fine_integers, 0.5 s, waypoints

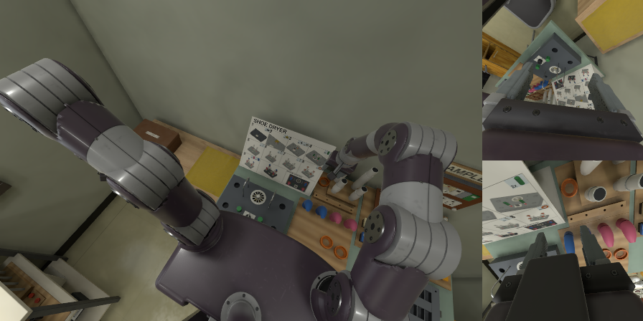R 535 -137 241, 18 3 -98, -10 -99 -5, 58. L 145 436 353, 25 -37 -90, 82 57 -1, 94. Base. Camera 3 33 969, 47 24 -85, 45 -89 0
53505,-13716,24134,-30885,1669,-2727,5807,14497,43590,35263,12550,24122,-3041,9400,0,0,0

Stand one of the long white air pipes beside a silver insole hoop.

62162,-21998,23654,-31188,1073,-4163,5807,14520,43572,35261,12554,24125,-3039,9400,4,-1,0
